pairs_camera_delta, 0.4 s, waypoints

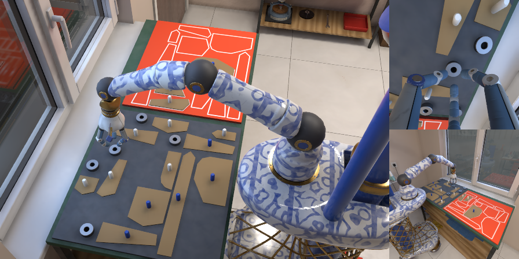R -290 41 1445, -9 67 74, -89 -38 24, 29, tips 0 -23 146, 20 11 146, -19 11 146. Base. Camera 1233, 0 -62 -78

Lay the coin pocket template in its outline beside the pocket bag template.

position x=-75 y=+97 z=-77 rotation rx=-0.5 ry=+15.9 rz=+25.2 grip=-1 thumb thumb_x=+0 thumb_y=+0 thumb_z=+0 index index_x=+0 index_y=+1 index_z=+0 middle middle_x=+0 middle_y=+0 middle_z=+0 | base forward=+0 left=+0 turn_left=+0.0
